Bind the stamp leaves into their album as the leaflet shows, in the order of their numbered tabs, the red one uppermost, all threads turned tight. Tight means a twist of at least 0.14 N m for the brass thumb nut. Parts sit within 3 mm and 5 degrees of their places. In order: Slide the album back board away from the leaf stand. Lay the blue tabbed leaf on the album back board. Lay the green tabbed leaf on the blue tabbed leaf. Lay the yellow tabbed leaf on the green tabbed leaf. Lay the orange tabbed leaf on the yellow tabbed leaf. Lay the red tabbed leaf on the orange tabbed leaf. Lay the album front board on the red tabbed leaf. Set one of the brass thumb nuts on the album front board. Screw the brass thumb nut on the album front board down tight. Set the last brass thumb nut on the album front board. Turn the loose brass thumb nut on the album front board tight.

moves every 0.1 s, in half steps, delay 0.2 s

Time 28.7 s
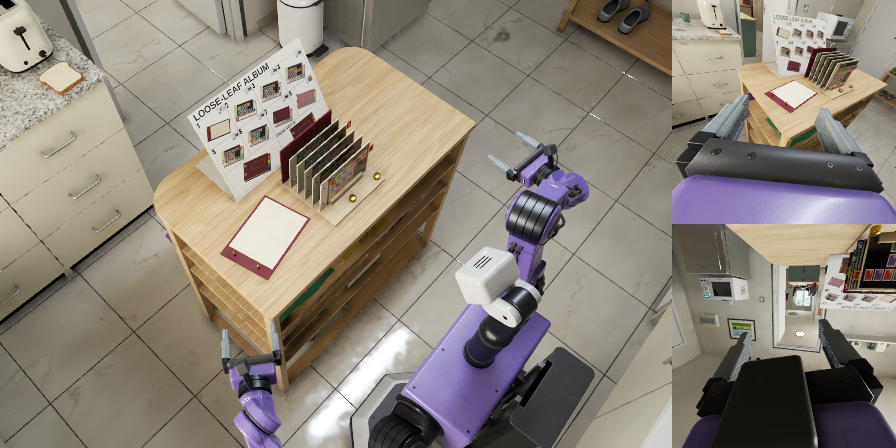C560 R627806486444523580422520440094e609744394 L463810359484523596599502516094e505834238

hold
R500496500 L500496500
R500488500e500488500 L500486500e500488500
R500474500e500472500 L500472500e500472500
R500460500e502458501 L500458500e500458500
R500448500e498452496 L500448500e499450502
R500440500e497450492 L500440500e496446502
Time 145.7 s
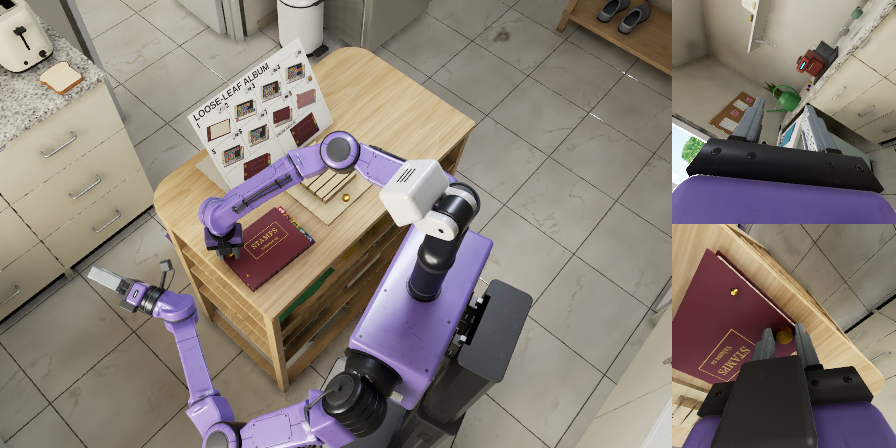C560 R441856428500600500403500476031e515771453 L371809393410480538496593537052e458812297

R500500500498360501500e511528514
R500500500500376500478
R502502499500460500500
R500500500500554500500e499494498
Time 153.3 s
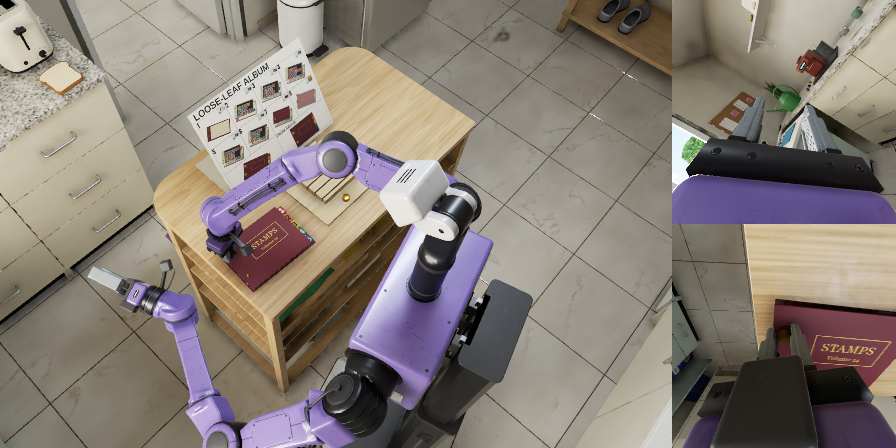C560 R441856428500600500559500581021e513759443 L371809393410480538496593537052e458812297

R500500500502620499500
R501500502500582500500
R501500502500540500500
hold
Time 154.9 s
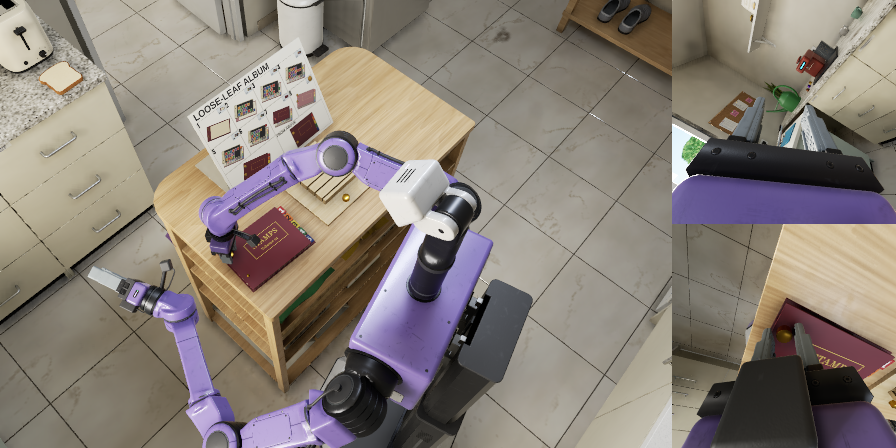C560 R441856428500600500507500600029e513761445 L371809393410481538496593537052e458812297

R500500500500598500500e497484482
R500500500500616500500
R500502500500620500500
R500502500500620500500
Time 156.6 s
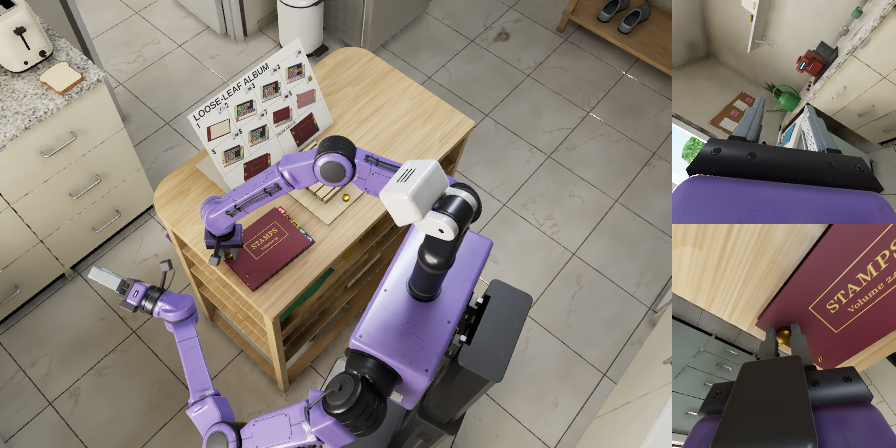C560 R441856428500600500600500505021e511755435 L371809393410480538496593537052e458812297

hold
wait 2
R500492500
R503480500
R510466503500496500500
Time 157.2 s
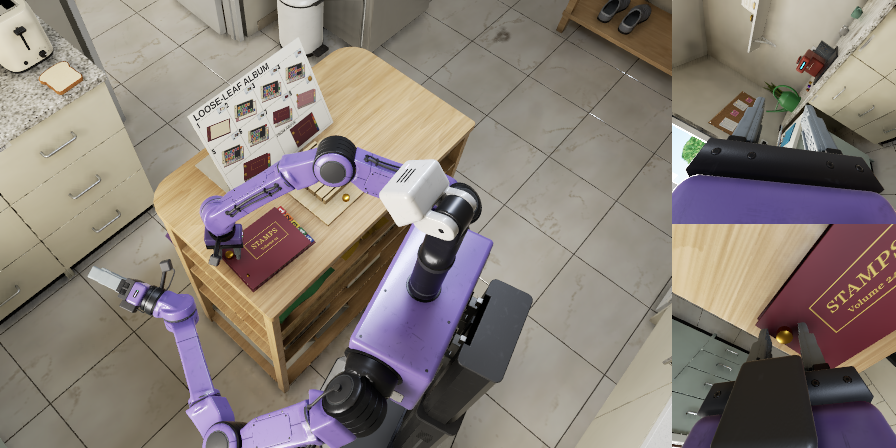C560 R441856428500600500600500505040e511756435 L371809393410480538496593537052e458812297

R520454510500488500500e520460520
R540444523500474500500e534442535
R558442534500464500500e548432546
R577450545500456500500e560428555
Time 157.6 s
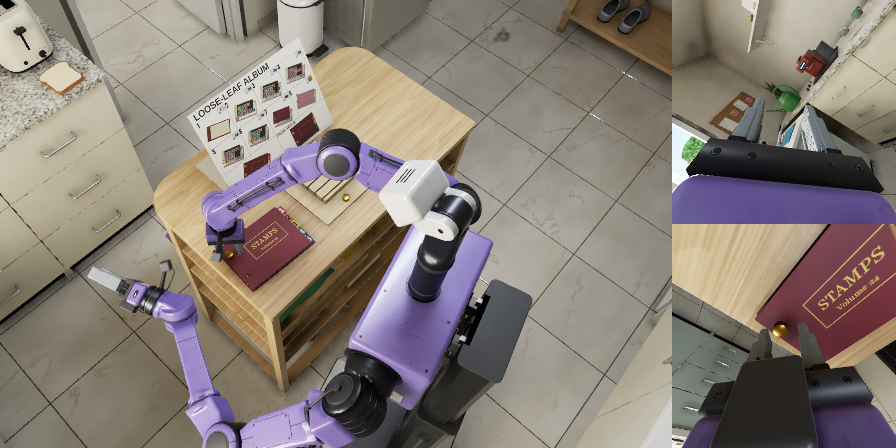C560 R443850429500600500600500510040e513751437 L371809393410480538496593537052e458812297

R591464554500452500500e567436562
R599478561502454499500e572448565
R602492565500460497500
R602502568500466497500
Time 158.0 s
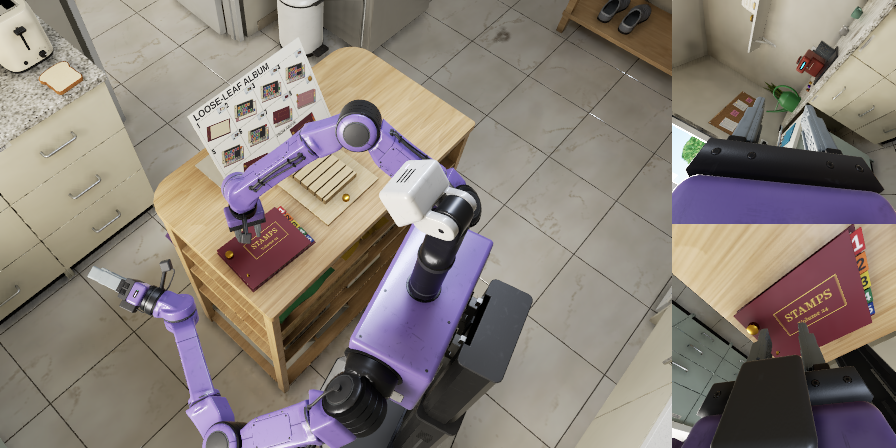C560 R457841437499600500593501537040e523738446 L371809393410480539496593537052e458812297

R603506570499468498500
R603508570500468500500e580484562
R603508570502468499500e584490561
R603508572500470497500
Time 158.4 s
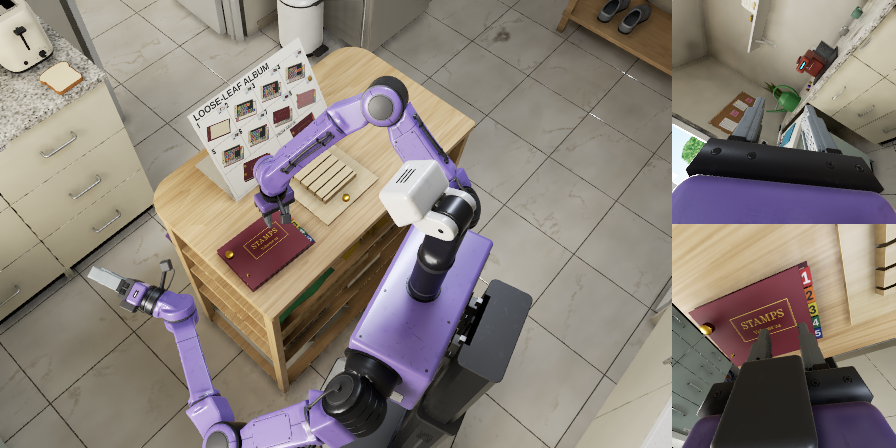C560 R476841449499600500583501556040e537731458 L371809393410480539496593537052e458812297

R603510572500470497500
R602510568500468497500
R602510565502464499500e601510544
R600510559502460499500e606518540
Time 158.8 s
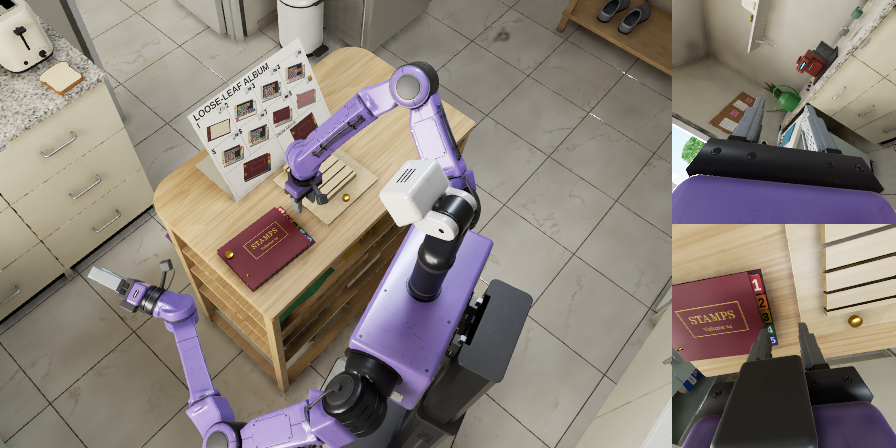C560 R494843462499600500570501572040e554730468 L371809393410480539496593537052e458812297

R597510555502456499500e607524534
R588510543500454497500
R577510535500456497500
R558508526500466497500
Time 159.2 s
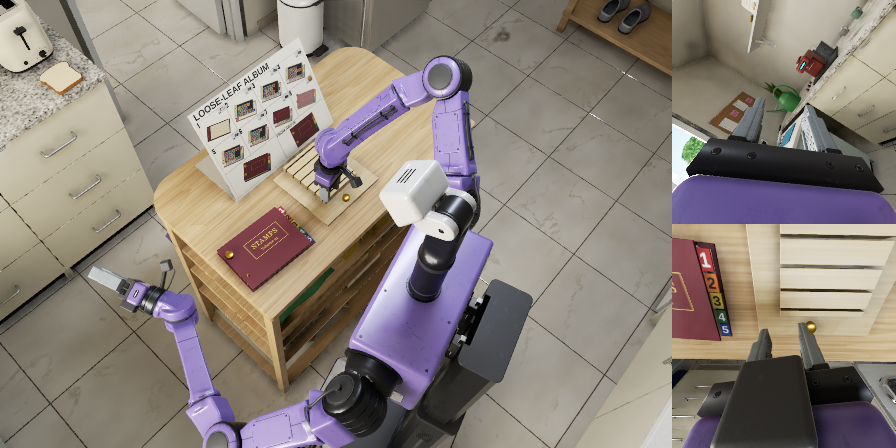C560 R512844473499600500549501587040e573733476 L371809393410480539496593537052e458812297

R539506518502476499500
R523504510
hold
hold
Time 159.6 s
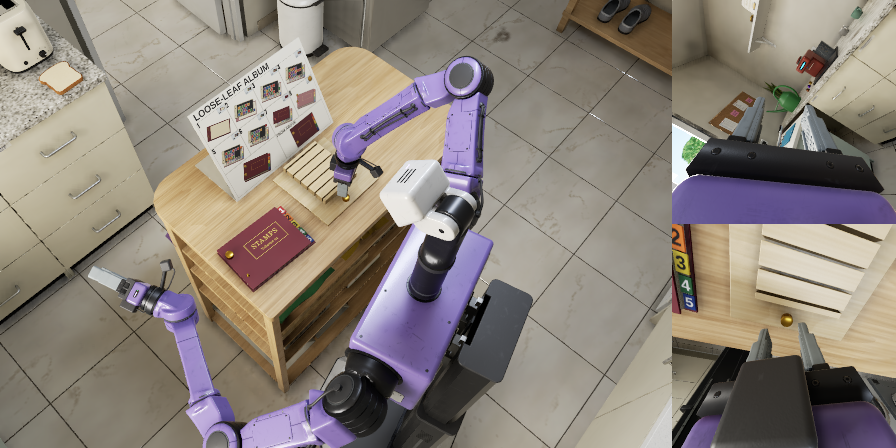C560 R522845477499600500530500595040e586736478 L371809393410480539496593537052e458812297

hold
R501508502
R504518502
R507536502e490520513
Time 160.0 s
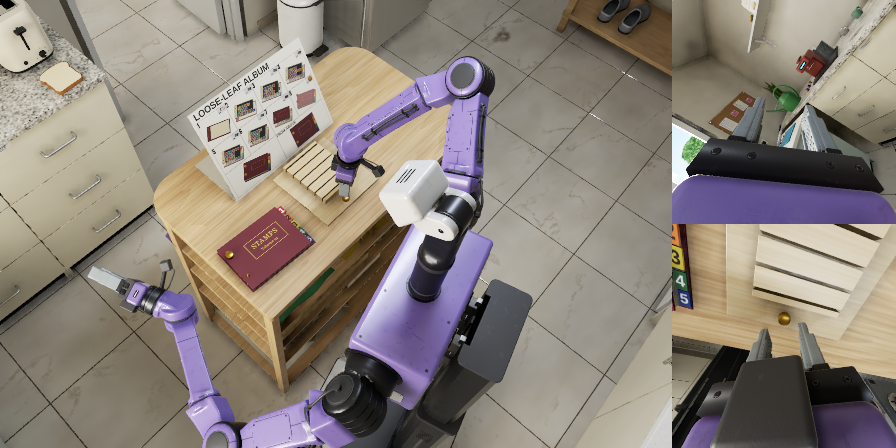C560 R523846477500600500530500596040e587736478 L371809393410480538496593537052e458812297

R507548502e485526517
R504552502e479528519
R501550502e477524515
R500538500e481520512
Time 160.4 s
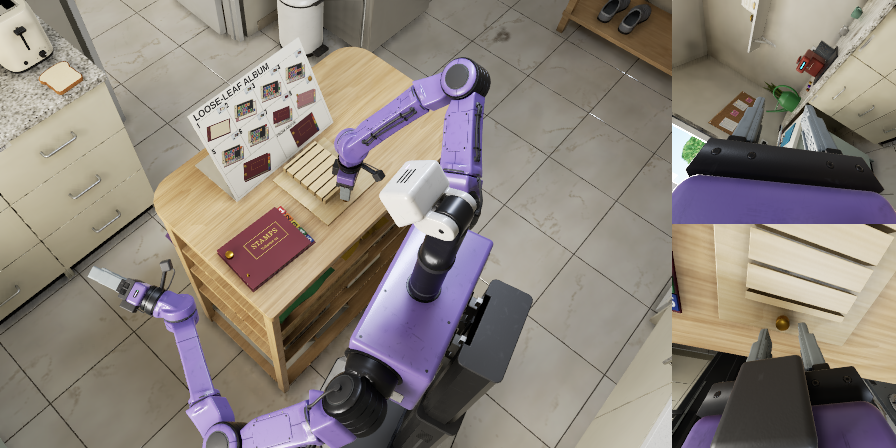C560 R524852478500600500530500595040e585739480 L371809393410481538496593537052e458812297

R500524500
R500510500
hold
hold
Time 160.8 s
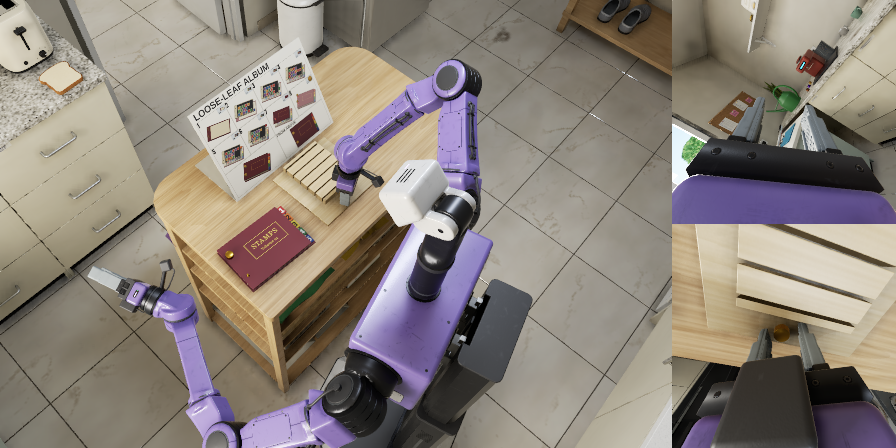C560 R524859478500600500530500595040e582743482 L371809393410481538496593537052e458812297

hold
R500500500500498500460
hold
hold
hold
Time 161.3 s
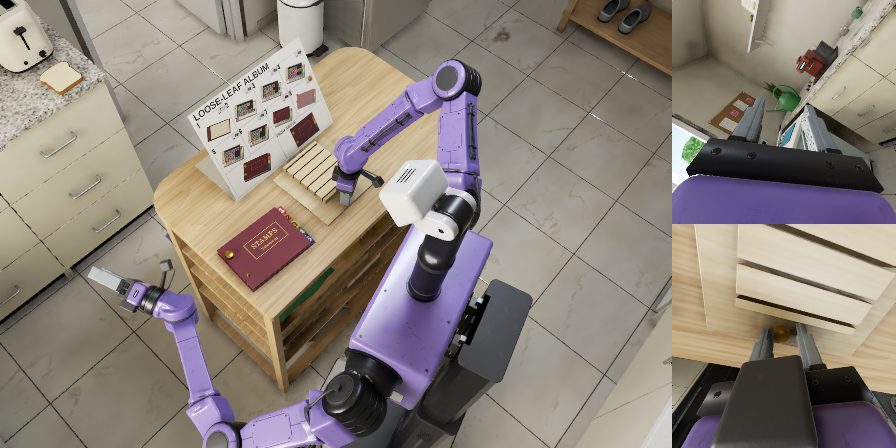C560 R524859478500600500529500596022e581743482 L371809393410480538496593537052e458812297

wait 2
R502492499
R499480498
R494466495500492500500
R487454490500480500500
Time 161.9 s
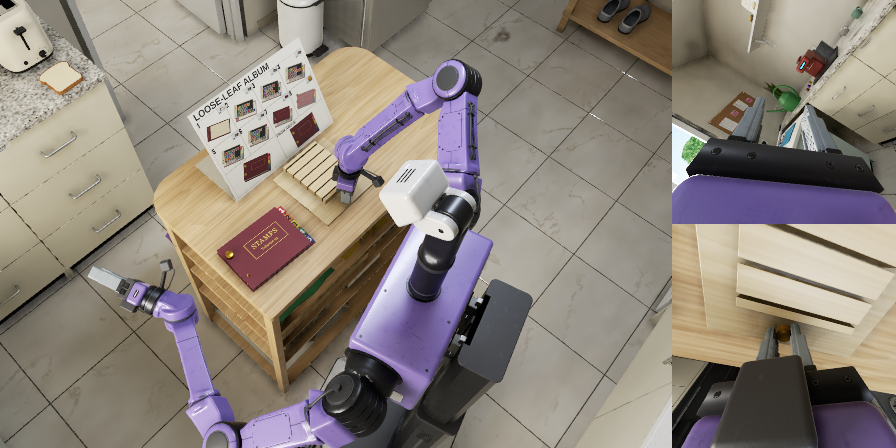C560 R524858478500600500529500596021e582743482 L371809393410481538496593537052e458812297

R477448480500462500500e512490493
R465448471500444500500e503496498
R455452464499430498500e488500501
R449456459500420500500e476502501
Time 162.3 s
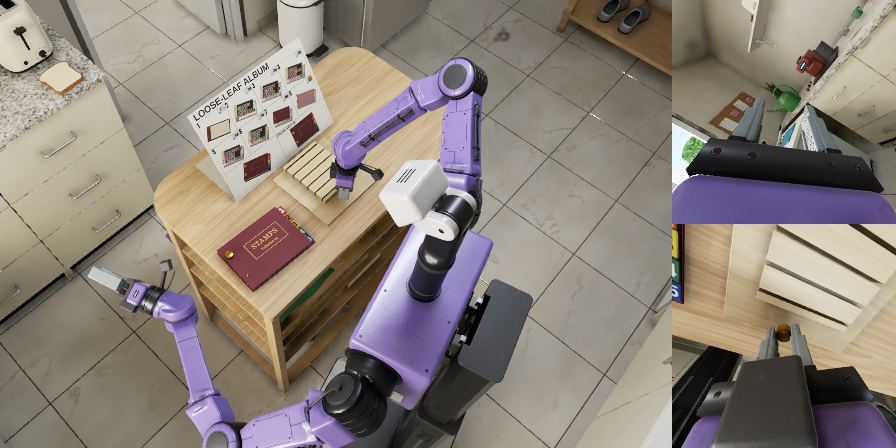C560 R521850476499600500513500599021e584740481 L371809393410480538496593537052e458812297

R441462452500416500500e461502502
R435470444500414500500e446502501
R425482434500416500500e425502497
R417492425500416500500e408504492
